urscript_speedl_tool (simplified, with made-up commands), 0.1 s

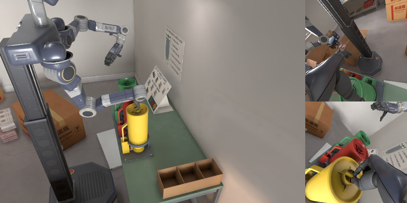R -77 780 1058, 15 98 16, -33 -10 94, 0, tips 15 41 124, 16 56 125, 6 45 63, -10 43 56, -22 42 51. L -282 659 1469, -7 100 6, 51 -1 86, 96, tips 15 36 106, 21 -130 107, 4 -131 108, -13 -131 105, -31 -125 84. Base. Camera 1779, 1 57 82, 100 -2 0

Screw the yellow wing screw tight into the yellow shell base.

right: speedl(in_tool([-0.007, 0.010, 0.024, -0.04, 0.49, 0.06]), a=5)
right: rq_move(255)
right: set_thumb([0.000, 0.000, 0.000])
right: set_index([0.000, 0.000, 0.000])
right: set_middle([0.000, 0.000, 0.000])
right: set_ring([0.000, 0.000, 0.000])
right: set_little([0.000, 0.000, 0.000])
left: speedl(in_tool([0.000, 0.000, 0.000, 0.00, 0.00, 0.00]), a=5)
left: rq_move(0)
left: set_thumb([0.000, 0.000, 0.000])
left: set_index([0.000, 0.000, 0.000])
left: set_middle([0.000, 0.000, 0.000])
left: set_ring([0.000, 0.000, 0.000])
left: set_little([0.000, 0.000, 0.000])
set_base([0.000, 0.000, 0.00])
